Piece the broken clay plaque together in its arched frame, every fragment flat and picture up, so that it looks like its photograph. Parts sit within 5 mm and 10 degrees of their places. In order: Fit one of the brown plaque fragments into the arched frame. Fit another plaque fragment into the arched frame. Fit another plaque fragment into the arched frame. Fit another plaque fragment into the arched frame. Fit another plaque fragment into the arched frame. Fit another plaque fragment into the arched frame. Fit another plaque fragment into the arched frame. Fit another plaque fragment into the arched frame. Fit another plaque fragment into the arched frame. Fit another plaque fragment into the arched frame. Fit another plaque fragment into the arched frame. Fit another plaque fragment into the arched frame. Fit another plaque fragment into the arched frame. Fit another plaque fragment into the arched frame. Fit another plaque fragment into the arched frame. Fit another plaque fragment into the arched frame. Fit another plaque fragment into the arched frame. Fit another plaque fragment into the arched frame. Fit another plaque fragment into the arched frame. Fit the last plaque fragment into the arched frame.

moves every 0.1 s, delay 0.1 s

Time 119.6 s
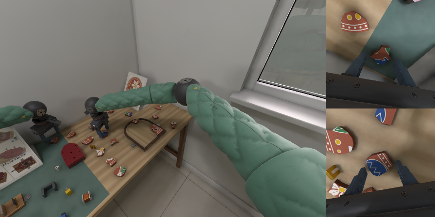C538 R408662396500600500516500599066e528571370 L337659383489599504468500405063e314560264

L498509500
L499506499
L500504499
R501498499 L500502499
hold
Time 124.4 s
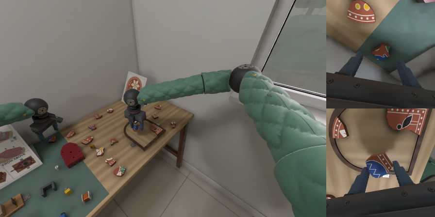C538 R464647391499600500589501455055e586558373 L335653383480598504482500402077e313557265

R537503496500534500500e527505493
R533508497499530500500
R522513497499520500500
R513515498500512500500 L500499500
R505514498
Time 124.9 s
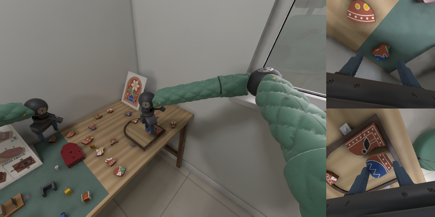C538 R481650389499600500553500415055e601560369 L335653383479598504482500402077e313558265

R502510499
R501505499500500500500
hold
hold
hold
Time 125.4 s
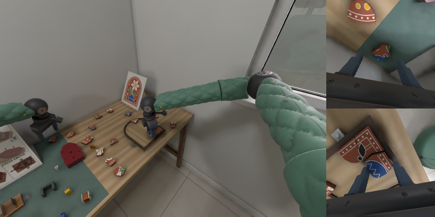C538 R482655389500600500549500413055e602563368 L335654383480598504482500402077e313558265

L501498499
hold
R500498500 L501498498
R499499499 L500498498
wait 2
L501498499
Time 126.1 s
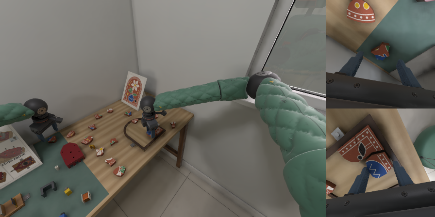C538 R481655389500600500549500413055e601563369 L334654383480598504482500402077e313558265

hold
R501498500501500499500 L501499499500501500487
R502499500503500496500 L501500499
R502500500503500495500 L500502499
R501502499 L499505500
R501505499 L499507500
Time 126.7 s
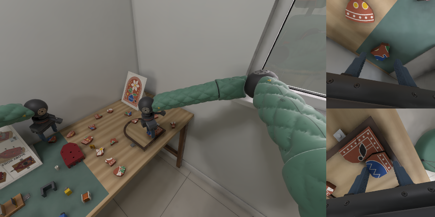C538 R482656389505600503549500413055e599562370 L334655383480598504481500402064e313558265

R501508499 L500508500
R502508500 L500508500
R503504500 L499509500
R503501499 L498509499
L498508499
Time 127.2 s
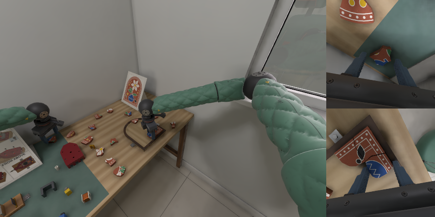C538 R482659389505600503549500413055e599564369 L333660383480598504481500402064e314560266

R501499499 L499505500
L500503500
hold
L501499499
R501499499500500500510 L501498499500500501460
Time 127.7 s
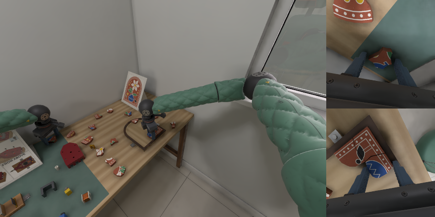C538 R482659389505600503549500413055e599564369 L332663383480598504481500402064e314561267

R501499499500500500506 L501498499500500501460
L501498499500500500460
L501498499500500500490
L501498499500500500490
L501498499500500500490
hold
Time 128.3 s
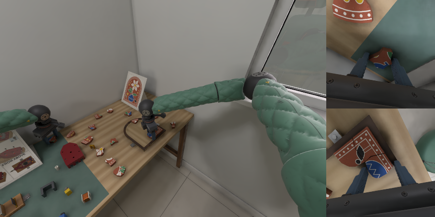C538 R482660389505600503549500413061e599564369 L332663383479598504481500402051e314561267

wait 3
R501490499500500501500 L507490498
R500482500499499502500e500494500 L514480497e502495508
R501475504499498503500e502491500 L517468497500499500500e502490506
R502475510498495503519e502492500 L518463497500496500500e502490505
R504482526498488502500 L524467497500490500500e504494511
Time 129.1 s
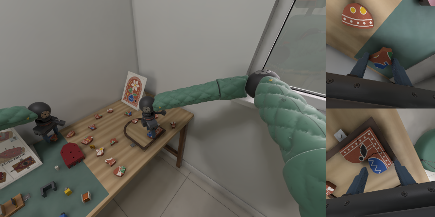C538 R482654390502600502550500414061e601561369 L337657383479598504481500402051e314558266

R505491543499480501500 L533475498500482500500e507495519
R507497558500474501500 L542486499500474500500
R508499567500471501500 L548495500499468500500
R509498569500470500500 L549499500499464500500
R509498569501469500500 L547498500500463500500
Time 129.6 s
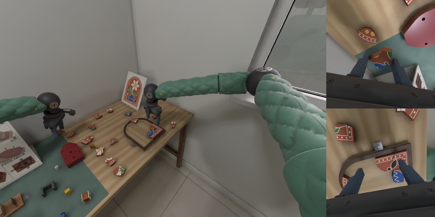C538 R485649414500600500578500437080e599560370 L354646382479598496518500402051e316556273

R509498569501469500500e468508508 L544497500501463500500e517505531
R509498567501469500500e462509508 L541498500500464500500e516505531
R508498565501471500500 L540498502500463500500e517507530
R508500559501474500500 L540498503500463500500e517507529
R506504545501480500500 L545499502500463500500
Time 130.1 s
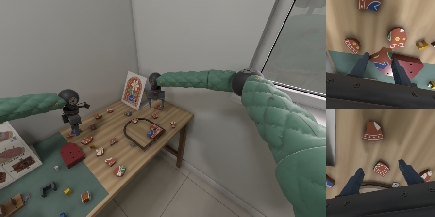C538 R489649450500600499599500488080e585563372 L377647383486598484575500434051e323558286

R504506527501487500500 L550498501500464500500
R502506512502493500500 L555497500501463500500
R502506503 L555498500501463500500
L555498501500462500500e519508526
L553498502500463499500e519507525
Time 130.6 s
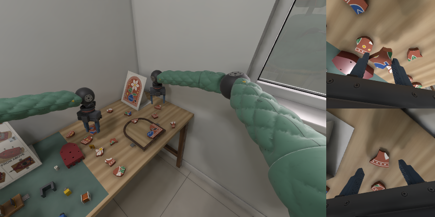C538 R490653463500600500600500510080e576566373 L405646384500598479600501502051e331561298

L554498502500462499500
L553499502500463500500
L554498502500463500500
L555499502501463500500
L554498503501462500500e521506523
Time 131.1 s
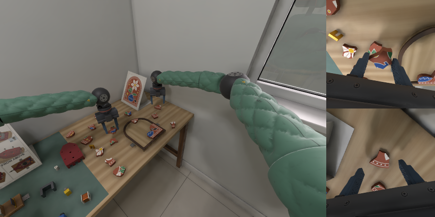C538 R490653463500600500600500510080e576566373 L430646385512598483581501559051e337563306

L554498503500462500500
L554498503500462500500
L552500503500464500500
L547504503501467500500
L540509502501472499500
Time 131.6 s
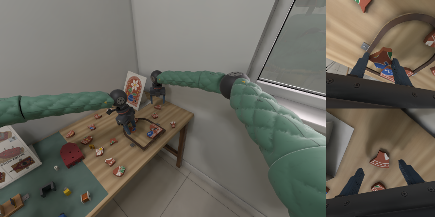C538 R490652463500600500600500510080e576566373 L457646387519598494526501596051e347565317

L527514500500480499500
L515516500500488500500e515511511
L506514500
L502510499
hold
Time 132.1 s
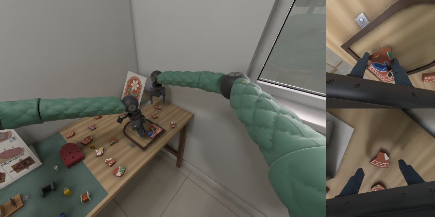C538 R490653463500600500600500510080e576566373 L470654388520598501495500600051e354569322

L500500499
hold
L500499499
hold
hold
hold
L500499499
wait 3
